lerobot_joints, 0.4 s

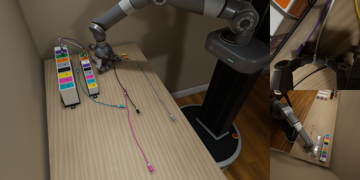R joints 37 71 -9 58 -7 65 85, 579 -457 3, -4 5 -100, -87 -50 1, 5, tips 0 -17 157, 30 119 161, 0 11 159, -30 115 165. Torso joints 834. Base. Camera 929 532 813, -35 -62 -70, -87 50 0
{"j1.pos": 37.0, "j2.pos": 70.6, "j3.pos": -9.1, "j4.pos": 58.3, "j5.pos": -6.7, "j6.pos": 65.2, "j7.pos": 85.4, "grip.pos": 3, "thumb_x.pos": 0.0, "thumb_y.pos": -17.0, "thumb_z.pos": 156.8, "index_x.pos": 30.3, "index_y.pos": 119.4, "index_z.pos": 160.9, "middle_x.pos": 0.0, "middle_y.pos": 11.4, "middle_z.pos": 158.7, "ring_x.pos": -30.3, "ring_y.pos": 115.5, "ring_z.pos": 164.8, "t1.pos": 834.4, "forward.pos": 0.0, "left.pos": 0.0, "turn_left.pos": 0.0}

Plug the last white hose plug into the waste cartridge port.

{"j1.pos": 37.0, "j2.pos": 66.7, "j3.pos": -9.2, "j4.pos": 60.3, "j5.pos": -6.8, "j6.pos": 67.3, "j7.pos": 83.9, "grip.pos": 0, "thumb_x.pos": 0.0, "thumb_y.pos": 3.1, "thumb_z.pos": 143.1, "index_x.pos": 30.3, "index_y.pos": 106.2, "index_z.pos": 169.8, "middle_x.pos": 0.0, "middle_y.pos": -19.7, "middle_z.pos": 134.2, "ring_x.pos": -30.3, "ring_y.pos": 101.9, "ring_z.pos": 173.3, "t1.pos": 834.3, "forward.pos": 0.2, "left.pos": 0.0, "turn_left.pos": 0.0}
